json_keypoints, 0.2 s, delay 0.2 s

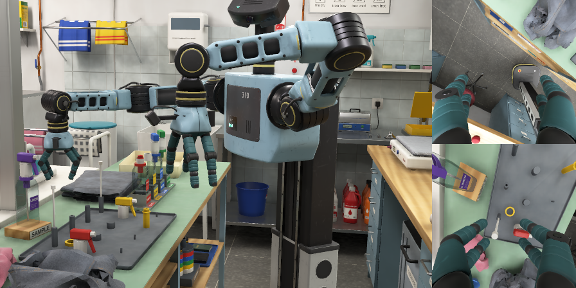R 559 -326 227, -4 -8 -100, -93 37 1, 51, tips 19 -34 131, 19 34 131, -19 33 131, -19 -33 131. L 429 368 362, 0 0 -100, 0 -100 0, 112, tips 19 66 131, 19 -66 131, -19 -66 131, -19 66 131. Base. Camera 848 1353 599, -43 -89 -16, -90 43 2
{"right": {"points": [564.1, -317.0, 346.2, 592.1, -339.6, 226.3, 525.7, -313.4, 227.1], "thumb": [18.9, -34.0, 131.0], "index": [18.6, 33.5, 131.0], "middle": [-18.6, 33.5, 131.0], "ring": [-18.6, -33.4, 131.1]}, "left": {"points": [429.3, 368.0, 481.9, 429.0, 302.2, 361.9, 429.1, 433.9, 362.0], "thumb": [18.6, 66.1, 131.0], "index": [18.6, -66.1, 131.0], "middle": [-18.6, -66.1, 131.0], "ring": [-18.6, 66.1, 131.0]}, "base": [0.0, 0.0, 0.000]}

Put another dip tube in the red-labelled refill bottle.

{"right": {"points": [592.5, -285.8, 346.4, 623.5, -305.5, 226.8, 554.7, -287.0, 227.1], "thumb": [18.9, -34.2, 131.0], "index": [18.6, 33.4, 130.9], "middle": [-18.6, 33.3, 131.0], "ring": [-18.6, -33.2, 131.2]}, "left": {"points": [429.4, 368.8, 481.7, 429.1, 302.9, 361.8, 429.2, 434.6, 361.7]}}
